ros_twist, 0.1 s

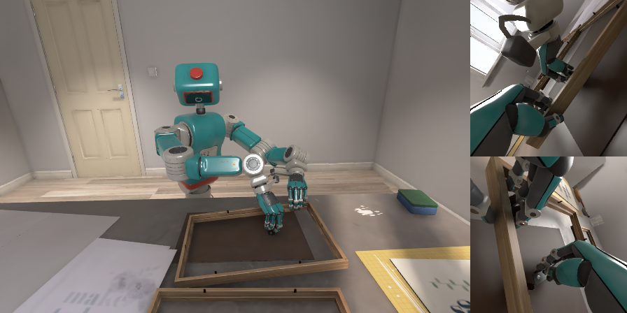R 519 -121 15, 0 0 -100, 97 -23 0, 0, tips 3 33 80, 15 28 80, 3 39 83, -8 29 81, -18 31 72. L 522 -47 40, 21 -31 -93, -51 78 -38, 7, tips 10 -21 82, 13 -39 83, 2 -37 82, -8 -34 81, -18 -32 72. Camera 827 -549 385, -68 66 -32, 70 71 -3

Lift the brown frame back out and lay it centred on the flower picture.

right_twist: {linear: {x: -0.032, y: -0.054, z: 0.001}, angular: {x: -0.02, y: 0.00, z: -0.69}}
right_gripper: {position: 0.000}
right_thumb: {thumb_x: 0.010, thumb_y: 0.006, thumb_z: 0.004}
right_index: {index_x: -0.001, index_y: 0.020, index_z: 0.021}
right_middle: {middle_x: 0.000, middle_y: 0.000, middle_z: 0.000}
right_ring: {ring_x: 0.000, ring_y: 0.000, ring_z: 0.000}
right_little: {little_x: 0.000, little_y: 0.000, little_z: 0.000}
left_twist: {linear: {x: 0.008, y: 0.001, z: 0.002}, angular: {x: 0.01, y: 0.02, z: -0.01}}
left_gripper: {position: 0.000}
left_thumb: {thumb_x: 0.000, thumb_y: 0.000, thumb_z: 0.000}
left_index: {index_x: 0.000, index_y: 0.000, index_z: 0.000}
left_middle: {middle_x: 0.000, middle_y: 0.000, middle_z: 0.000}
left_ring: {ring_x: 0.000, ring_y: 0.000, ring_z: 0.000}
left_little: {little_x: 0.000, little_y: 0.000, little_z: 0.000}
